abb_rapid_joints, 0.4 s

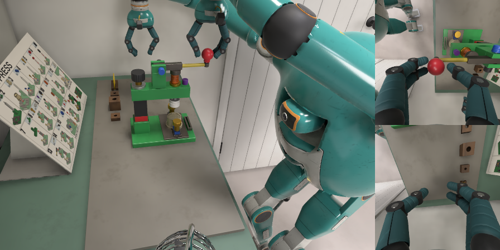R joints 60 99 -17 88 99 -108 27, 448 -510 204, -1 0 -100, 97 -24 -1, 36, tips 0 -27 145, 12 26 146, -12 26 146. L joints 146 2 -62 59 109 -103 -98, 321 -243 293, 0 -2 -100, 98 -21 1, 36, tips 0 28 145, 12 -26 146, -12 -26 146. Torso joints 399. Base. Camera 674 430 599, -33 -72 -61, -92 38 5
T_ROB_R: MoveAbsJ [60.2,99.2,-16.7,88.3,98.9,-107.5,26.8], vmax, fine, tool0;
T_ROB_R: g_MoveTo 36.0;
T_ROB_R: Set_thumb [0.0,-27.0,145.3];
T_ROB_R: Set_index [11.5,26.3,146.1];
T_ROB_R: Set_middle [-11.5,25.7,146.3];
T_ROB_L: MoveAbsJ [146.3,1.8,-62.3,58.5,109.1,-102.9,-98.4], vmax, fine, tool0;
T_ROB_L: g_MoveTo 36.4;
T_ROB_L: Set_thumb [0.0,27.5,145.5];
T_ROB_L: Set_index [11.5,-25.8,146.1];
T_ROB_L: Set_middle [-11.5,-26.3,145.5];
Set_torso [398.9];
Set_base [0.0,0.0,0.0];

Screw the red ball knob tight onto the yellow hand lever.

T_ROB_R: MoveAbsJ [60.2,99.2,-16.7,88.3,98.9,-107.5,26.9], vmax, fine, tool0;
T_ROB_R: Set_thumb [0.0,-27.6,144.7];
T_ROB_R: Set_index [11.5,26.2,146.2];
T_ROB_R: Set_middle [-11.5,25.1,146.1];
T_ROB_L: MoveAbsJ [149.1,2.7,-67.4,57.9,114.6,-100.4,-46.3], vmax, fine, tool0;
T_ROB_L: g_MoveTo 37.3;
T_ROB_L: Set_thumb [0.0,28.3,145.4];
T_ROB_L: Set_index [11.5,-26.2,146.0];
T_ROB_L: Set_middle [-11.5,-26.2,146.5];
